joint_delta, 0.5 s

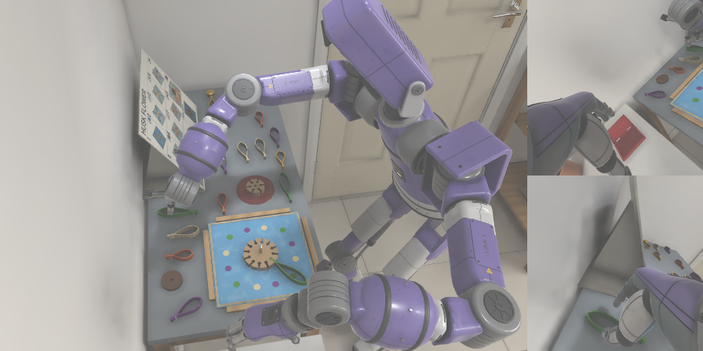R joints 122 19 -123 62 -99 93 -16, 619 -260 53, 25 -12 -96, -43 -90 0, 22, tips 15 21 124, 15 73 125, 7 43 74, -10 40 66. L joints 107 62 -63 94 85 -70 0, 578 283 221, 0 1 -100, -87 49 0, 96, tips 15 12 123, 21 -106 124, 4 -106 125, -13 -107 122. Torso joints 393. Base. Camera 742 635 1106, -29 -61 -74, -90 43 -1

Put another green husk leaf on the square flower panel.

R495500497495492491498501t500500500i500500500m500500500r500500500 B500500500
